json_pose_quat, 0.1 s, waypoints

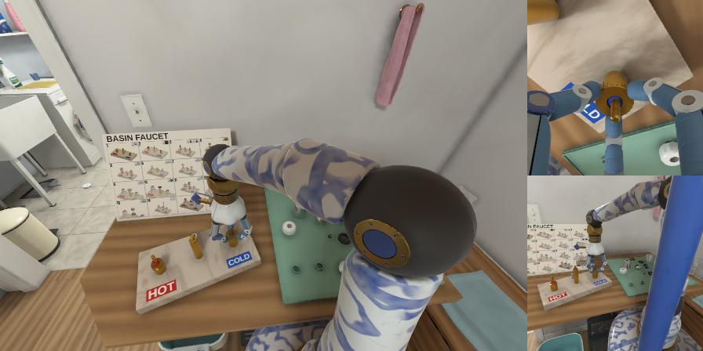R 380 182 81, 0 1 -100, 59 -81 -1, 30, tips 0 -23 147, 20 10 145, -20 10 145. Base. Camera 25 140 571, 77 -11 -62, -14 -99 0
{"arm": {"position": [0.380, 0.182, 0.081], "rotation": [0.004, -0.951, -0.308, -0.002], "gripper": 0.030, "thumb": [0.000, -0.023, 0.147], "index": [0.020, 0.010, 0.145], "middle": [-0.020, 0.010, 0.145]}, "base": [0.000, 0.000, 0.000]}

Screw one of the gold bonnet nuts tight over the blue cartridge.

{"arm": {"position": [0.381, 0.180, 0.081], "rotation": [0.004, -0.995, -0.099, -0.003], "gripper": 0.015, "thumb": [0.000, -0.009, 0.140], "index": [0.002, 0.004, 0.137], "middle": [-0.007, 0.004, 0.139]}}
